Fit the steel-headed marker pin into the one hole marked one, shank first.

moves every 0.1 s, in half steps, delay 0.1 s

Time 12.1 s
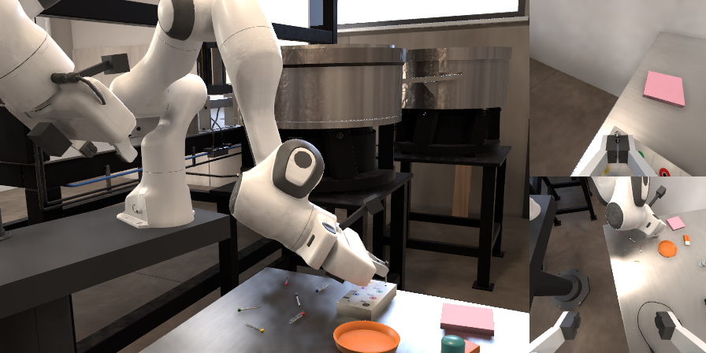C511 R449524421545576547574498433080e334430446 L551584465587549498498500400002e474468531

L500504500e508504502
L502504500
L500504498
L500506500
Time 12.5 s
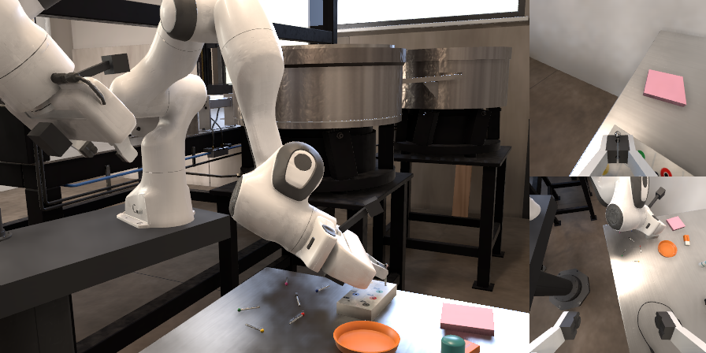C511 R449524421545576547574498433080e334430446 L551585465587549498498500400002e475469532

L500508500
L500508500
L500510500
L498512500
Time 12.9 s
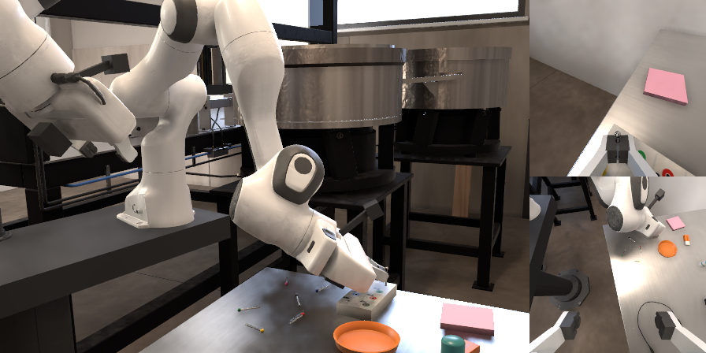C511 R449524421545576547574498433080e334430446 L551586465587549498498500400002e475470531

L498512500
L500508500
L500504500
L500504500
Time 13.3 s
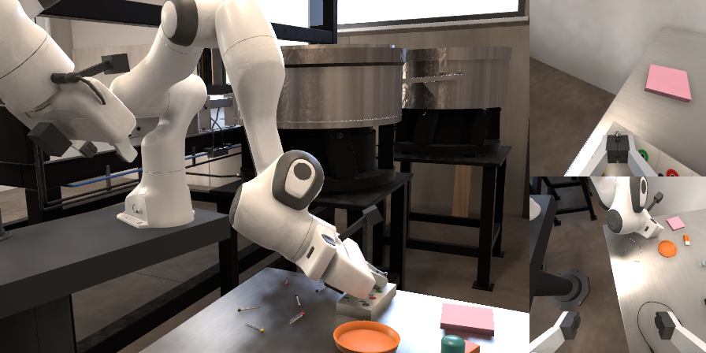C511 R449524421545576547574498433080e334430446 L551589465587549498498500400002e476471530

L500506500
L500508500
L500500500500500500500
hold
hold
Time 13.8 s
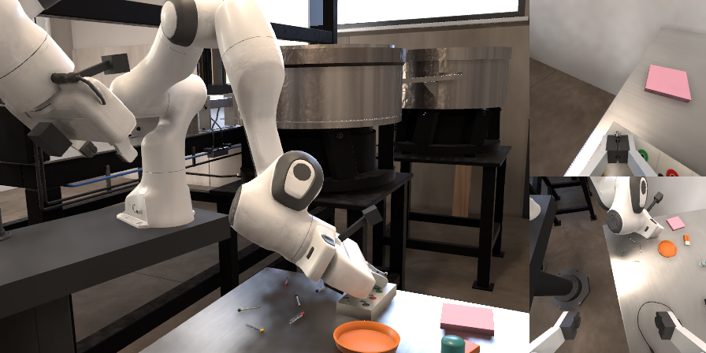C511 R449524421545576547574498433080e334430446 L551589465587549498498500400002e476471530

hold
hold
hold
L500500500500500500522
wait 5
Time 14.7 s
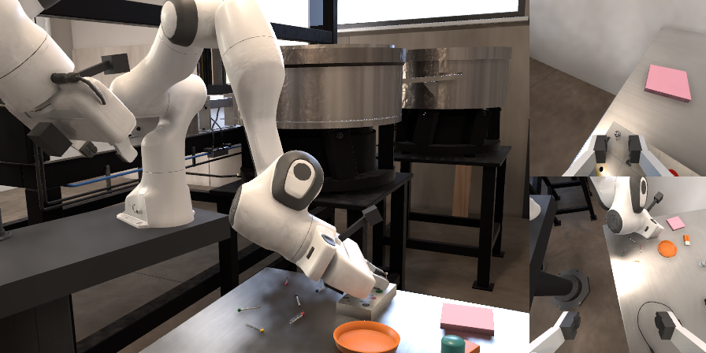C511 R449524421545576547574498433080e334430446 L551589465587549498498500400024e476471530

hold
L496496500500500504500
L490486499499500512540
L482472501501500520540
